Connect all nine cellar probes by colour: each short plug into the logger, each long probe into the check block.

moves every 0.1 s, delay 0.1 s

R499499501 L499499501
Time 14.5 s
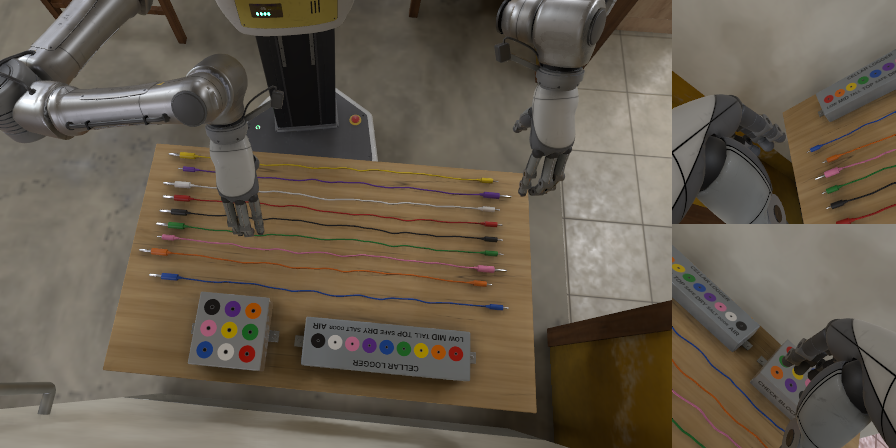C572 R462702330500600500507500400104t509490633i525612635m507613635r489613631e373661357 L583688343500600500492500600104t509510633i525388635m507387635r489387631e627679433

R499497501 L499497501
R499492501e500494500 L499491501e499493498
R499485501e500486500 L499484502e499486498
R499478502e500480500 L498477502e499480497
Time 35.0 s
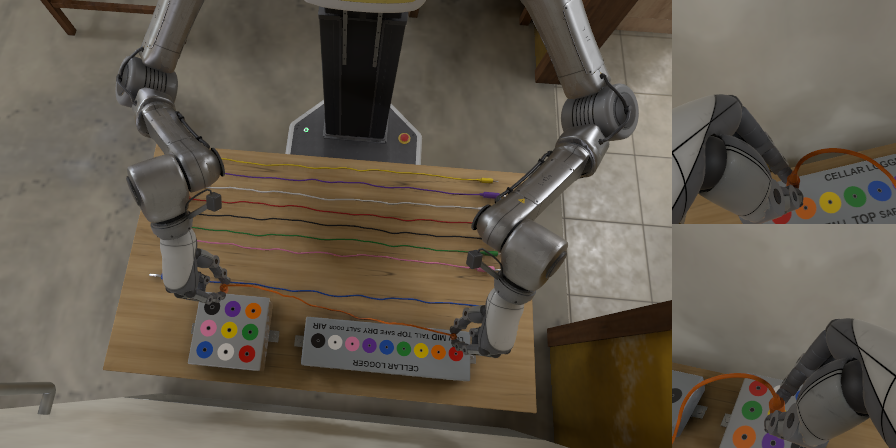C572 R449713289542590488474499403002t516537635i517564636m507548570r489546563e403706395 L556723267459591497495501600000t517461635i517439636m507451568r489454561e625693368

R518520489497501487500t501515496i502485495r500500498 L499521489500498516500t502484495
R511526494498501492500t501516495i502484494m500500498 L499525495499499510500t502484495
R504526498t502518495i503483494r500501499 L500525499
R500523501t501515495i502485495 L499522501
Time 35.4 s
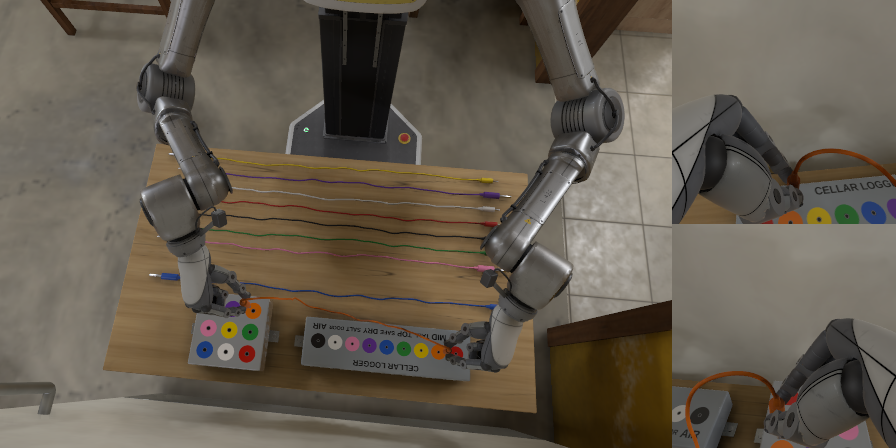C572 R456721284556582485473500404002t516538635i517563636m507549568r489546561e411712397 L555731262443582496493500600000t517461635i518439636m507451568r489453560e622698370

R500517501t501511497i501490497 L499517502t501488496i501512496
R500509501t501509497i501491497m500500501r500500501 L500509501t501492498i500508498
Rt501509498r500499501 L500503501m500501501r500501501
Rt501509498m500500502r500499501 Lm500501502
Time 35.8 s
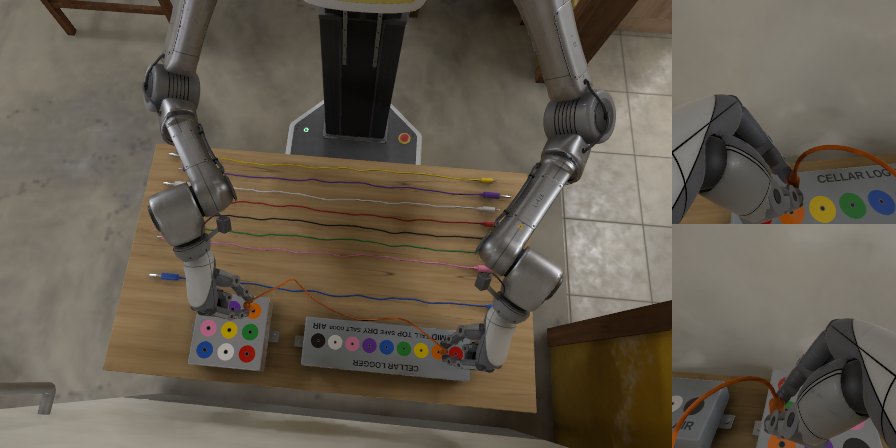C572 R456728284555582485473500404003t516537635i517563636m507548568r489547561e412715399 L555737262443582496493500600001t516462635i517438637m507451568r489453560e620701371

Rt501510497r500499501 Li502509497
hold
hold
hold
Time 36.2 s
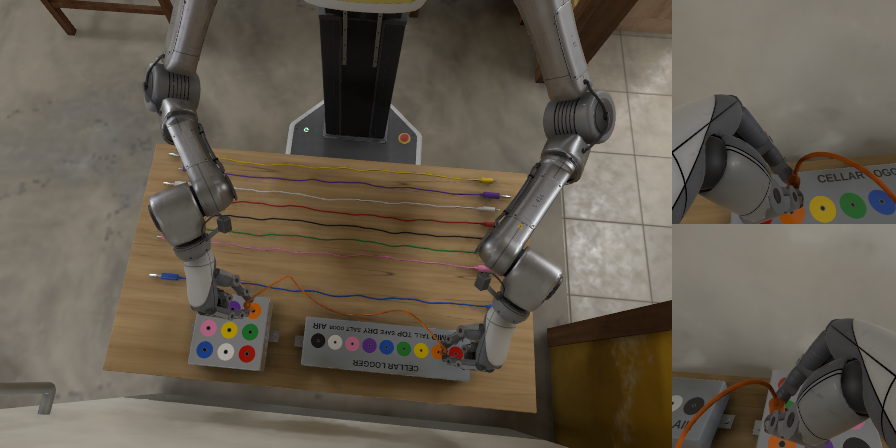C572 R456728284555582484473500404003t516537635i517563636m507548570r489546562e413715399 L555737262443582496493500600001t516462635i518438636m507452570r489454561e620701371

L499498502
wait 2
L500499501
hold
R499502501t502514496i502487495 L500502501t502487496i501512496m500500501r500500501
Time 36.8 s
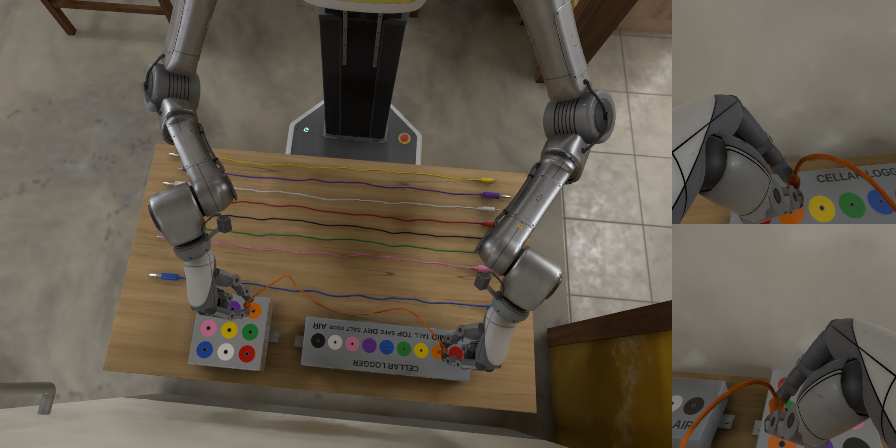C572 R456728284555582484473500404003t516537635i517563636m507548570r489546562e412715399 L555737262443582496493500600001t516462635i518438636m507452570r489454561e620701371

R498507501t502517495i503483494 L500507500t503483494i502516494m500500499
R498508501t502517495m500500499r500501499 L501509500r500500499
Rt502517495i502483494 L501508500
R500502501t502517495m500500498 L500506501m500499499r500499499
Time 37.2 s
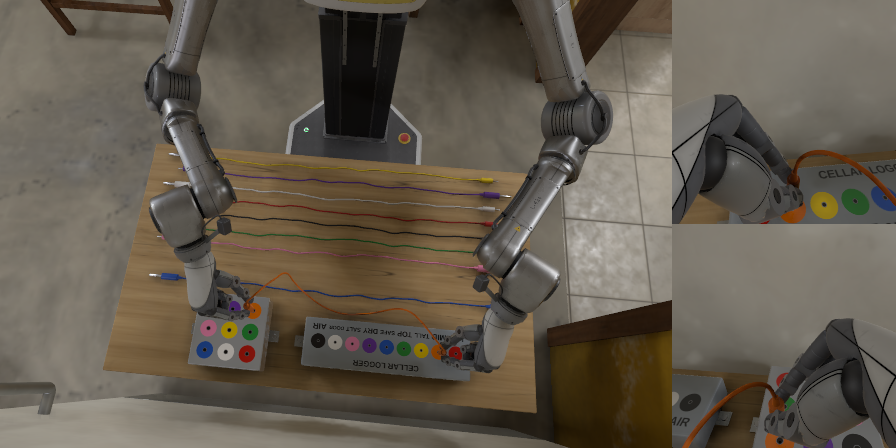C572 R455730284555582485473500404002t516538635i519563636m507548569r489546561e413716400 L555740262443582496493500600000t517461635i517439636m507452569r489454561e619702371

R500503501t502517495r500500499 L500505502
R500505501t502517494 L500505502
R500505501t502518494 L500504502
R500504501 Lt503483494i503518493r500500499
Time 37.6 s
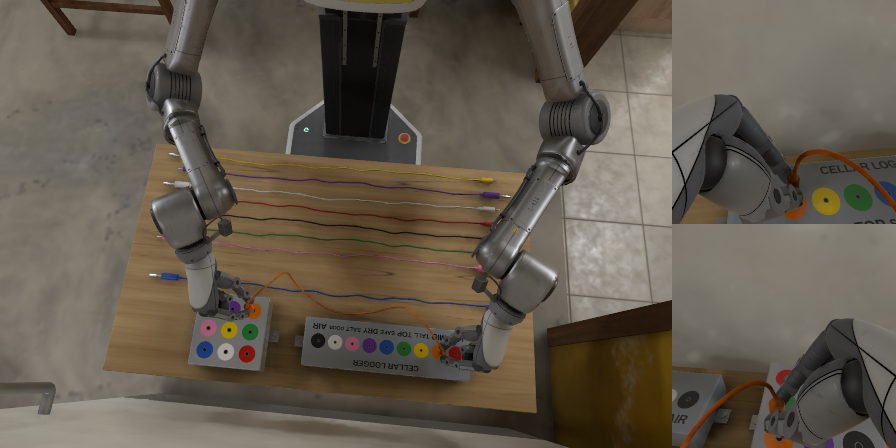C572 R455732284555582485473500404002t516538635i517563636m507549568r489546560e413716400 L555742262443582496493500600000t517461634i517439636m507451568r489453561e618703372

R500503500t502517495 Lt503480493i504521492
R500502500 L500502501t503476491i504524490
Lt504474489i504526488m500500499
Lt505471487i503530485
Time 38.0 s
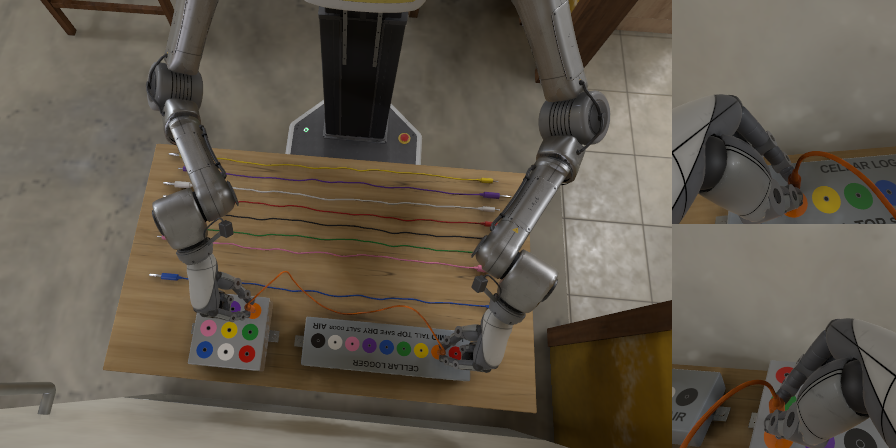C572 R455734284555582485473500404002t516538635i517563636m507549568r489546560e414716400 L555743262443582496493500600000t517460634i521439637m507451568r489453560e618703372

R500499501 Lt505468486i503532483
Lt505469486
L499499501t504477491i504524490
R500502501 L499501501t503485495i502515494m500500499
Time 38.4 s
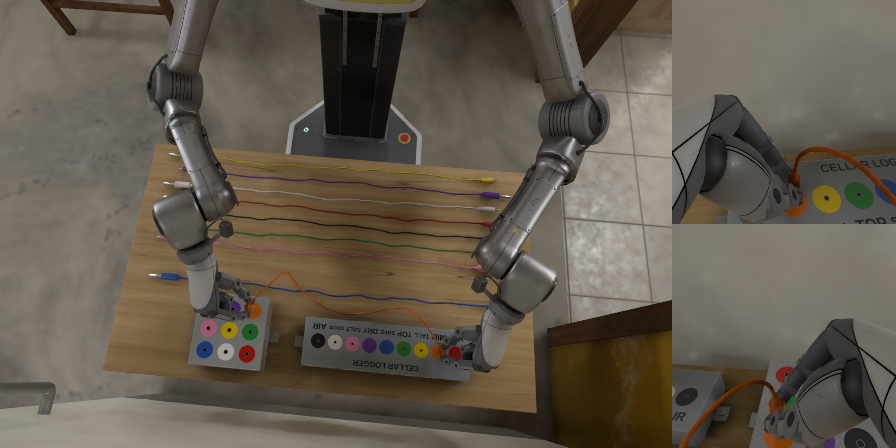C572 R455734284555582485473500404002t516538635i517563636m507549568r489546560e414717401 L555743262443582496493500600000t517460634i517439636m507451567r489453560e618703372

R500507502 L500503501
R499509502 L500505502t503482494i503519493m499500500
R499509502t502518494i503482493 L500506502t504479492i504523491m500500501
R499509502t503522492i504479491 L499506501t504476491i505526489
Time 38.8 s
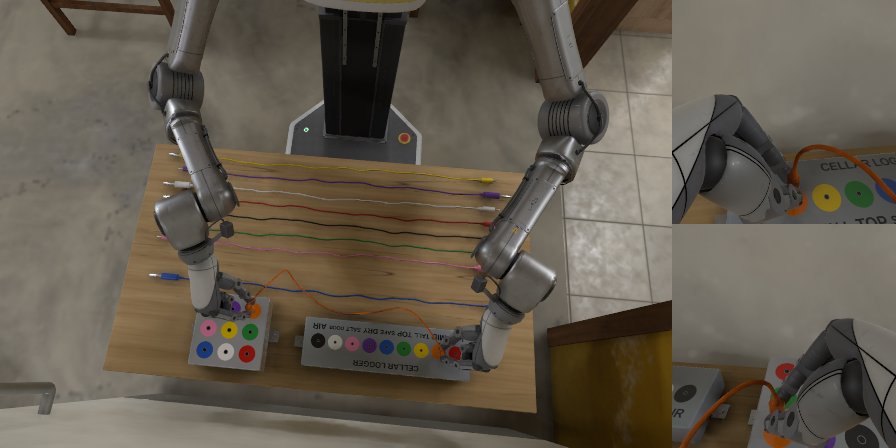C572 R455736285556582484473500404002t516538635i517563636m507549568r489546560e414717401 L555744262443582496493500600000t517460634i517438636m507451567r489453560e618703372

Rt503525491i504476490 Lt504473489i504529486
Rt504528489i504473488 Lt505470487i503531484
Rt504530487i503470485 L500503501t506469486i506532484
Rt505533486i505467484 Lt506469486i506531484
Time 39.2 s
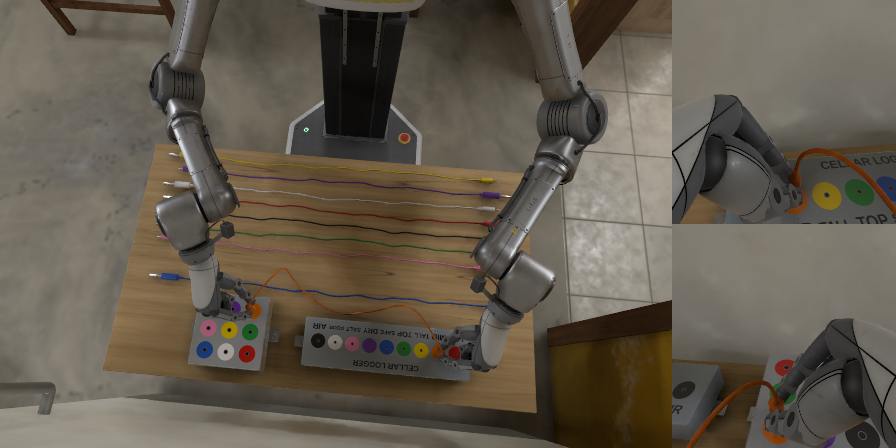C572 R455737285556582484473500404001t516538635i518563636m507548568r489546560e414718402 L555744262443582496493500600000t517460634i518439636m507451568r489453560e618703372

R500502501t503522492i504478491 L500502501t504479492i504521491
R500500501t501505499i502495499 L499499501t501495499i501505499
R500499500501500503500t500499500i501500500 L499497501501500497500t500501500i500499500
R502498500503500509500i501501500 L497497500501500491500
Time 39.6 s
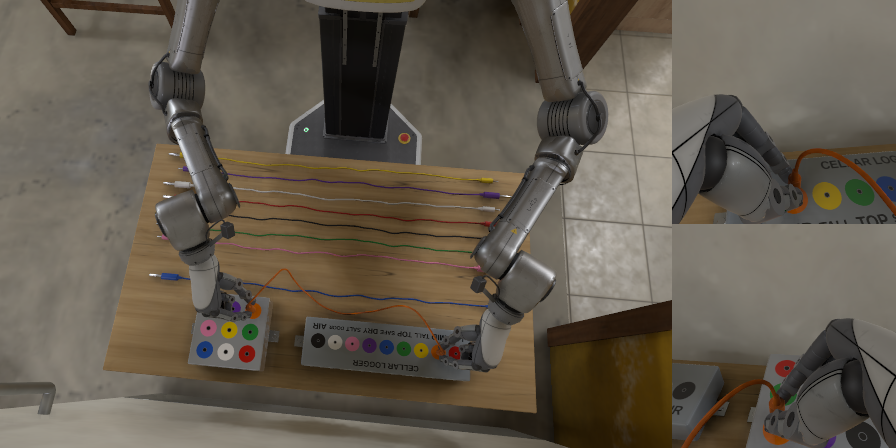C572 R455737285555582484473500404003t516537635i518564636m507548568r489546560e414718402 L555744262443582496493500600000t517461635i518438637m507451568r489453560e618703372

R503498500504500515500t500500499 L495497501501500484500t500500499i500500499
R505497500505500518500t500500499i500501500 L494497502501500481500t500500499i500499500
R504497501504500517500t499497500i499503500 L494497502501500483500t500502500i500496500
R503498501502500510500t499494500i498505499m500499505r500498504 L496498502501500490500t499504500i499494500m500502503r500502504
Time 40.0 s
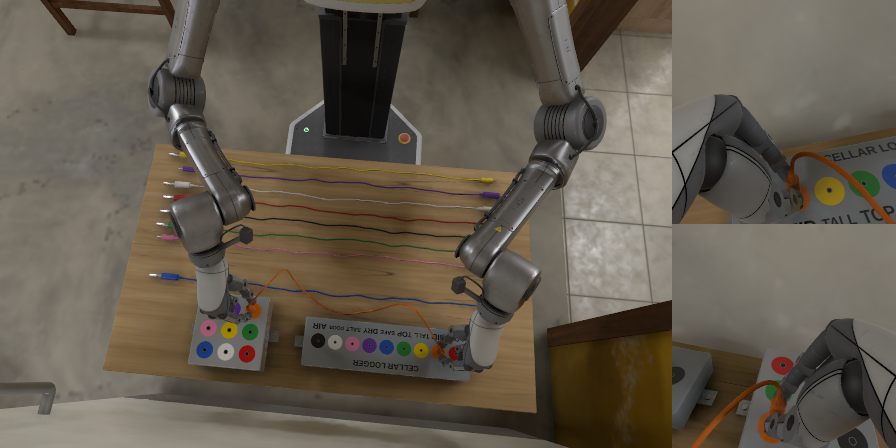C572 R456737284537592490473500404005t516536635i518566636m507548568r489546560e415715396 L555744263462593497493500600003t516463634i517437636m507451568r489453560e615702369

Rt500496499r500497507 Lt499505500i499496499m500501504r500503507
Rt500499499i499501499m500499508r500497507 Lt500502500i499499499m500501508r500503507
Ri500499500r500499506 Lt500499500m500500505r500501506
Rt500501500m499501504r500500504 Li500501500r500500504
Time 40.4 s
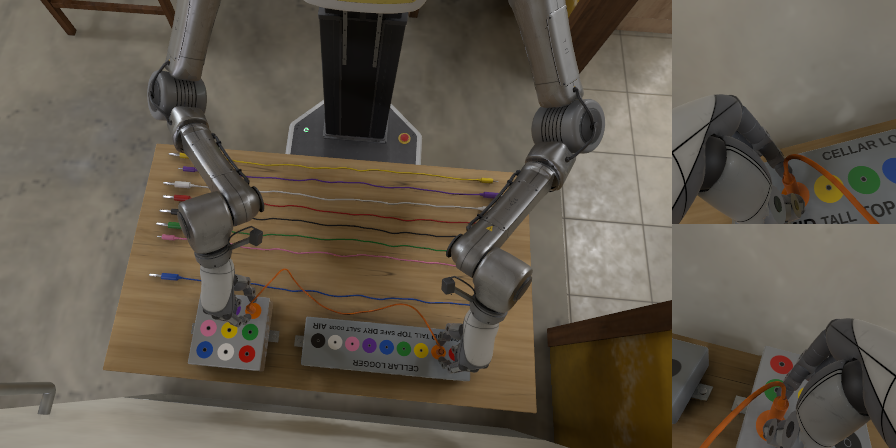C572 R456737284531594491473500404010t516532634i516570635m507547575r489543567e416714394 L554744263468595498493500600009t516467634i517433635m507453574r489457567e614701367

R499499501m499500502 Lm499500502r500500503
Rm500500502 Lm499500502
Rm500500503r500500501 L500500501m500500505r500500501
Rt500503500i500496500 Lt500496500i500504500m500500504
